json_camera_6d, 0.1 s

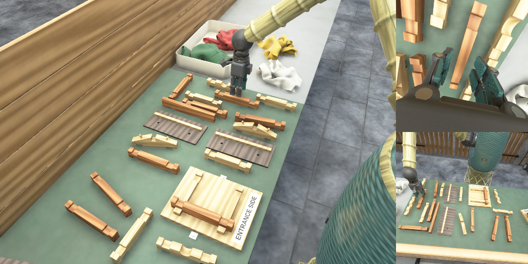R 177 -192 1332, 2 72 70, 43 -63 64, 46. Base. Camera 880, -1 -71 -70
{"arm": {"position": [0.177, -0.192, 1.332], "rotation": [-0.902, -0.290, 0.320, 0.432, -0.633, 0.643], "gripper": 0.046}, "base": [0.000, 0.000, 0.000]}

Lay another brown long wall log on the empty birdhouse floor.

{"arm": {"position": [0.178, -0.185, 1.340], "rotation": [-0.902, -0.299, 0.312, 0.432, -0.634, 0.641], "gripper": 0.046}, "base": [0.000, 0.000, 0.000]}
